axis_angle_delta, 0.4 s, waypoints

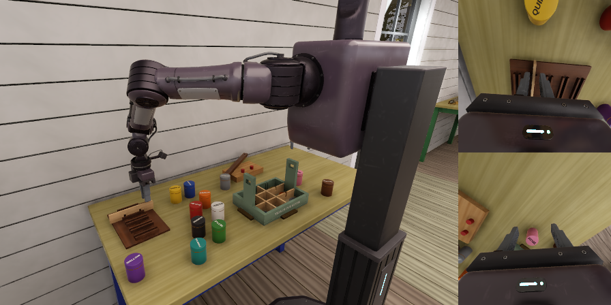R 377 -286 153, 0 0 -100, -67 -75 0, 68. L 514 425 69, 0 0 -100, -100 -3 0, 20. Base. Camera -340 669 575, 75 -55 -37, -60 -80 0

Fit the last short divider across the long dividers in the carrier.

right position: 0.0 0.0 0.0
left position: 0.1 0.0 -3.3; rotation: -0.34 -0.33 -0.88 0.3
base: 0.0 0.0 0.0
